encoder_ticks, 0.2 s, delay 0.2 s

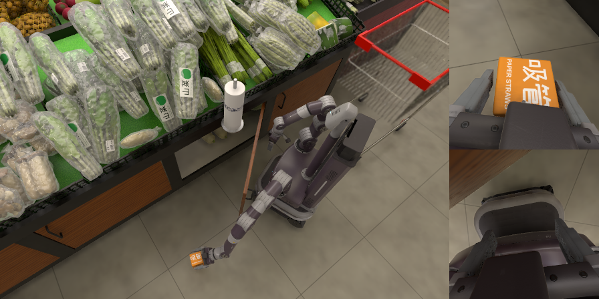R joints -40 -15 13 129 0 53 40, 231 -44 502, 0 0 -100, 0 -100 0, 94. L joints 81 94 -6 62 -59 -38 31, 275 796 173, 63 58 -53, 68 -73 1, 94. Torso joints 124. Camera -2 928 1980, 28 -43 -86, -83 -56 2
1592,1872,2201,3515,2048,2652,2504,94,2970,3118,1975,2756,1373,1617,2405,94,124

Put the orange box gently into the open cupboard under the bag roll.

1592,1873,2202,3515,2048,2651,2504,94,2969,3118,1975,2754,1372,1621,2404,86,124
